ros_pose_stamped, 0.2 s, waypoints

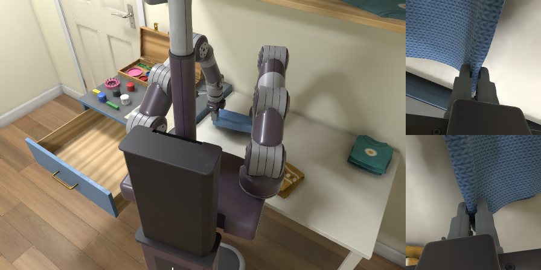R 501 -105 828, 10 -1 -99, 99 -4 10, 11. L 510 105 828, 11 0 -99, -99 3 -11, 10. Base. Camera -557 -230 1751, 69 26 -68, 35 -94 0
right_pose: {position: {x: 0.5010, y: -0.1047, z: 0.8281}, orientation: {x: 0.719, y: 0.694, z: 0.035, w: 0.037}}
right_gripper: {position: 0.0107}
left_pose: {position: {x: 0.5097, y: 0.1047, z: 0.8284}, orientation: {x: -0.695, y: 0.717, z: -0.038, w: 0.037}}
left_gripper: {position: 0.0101}
base: {forward: 0.0000, left: 0.0000, turn_left: 0.000}

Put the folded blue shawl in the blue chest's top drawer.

right_pose: {position: {x: 0.5067, y: -0.1050, z: 0.8428}, orientation: {x: 0.719, y: 0.693, z: 0.034, w: 0.038}}
right_gripper: {position: 0.0061}
left_pose: {position: {x: 0.5147, y: 0.1047, z: 0.8435}, orientation: {x: -0.695, y: 0.717, z: -0.037, w: 0.037}}
left_gripper: {position: 0.0052}
base: {forward: 0.0001, left: 0.0000, turn_left: 0.000}
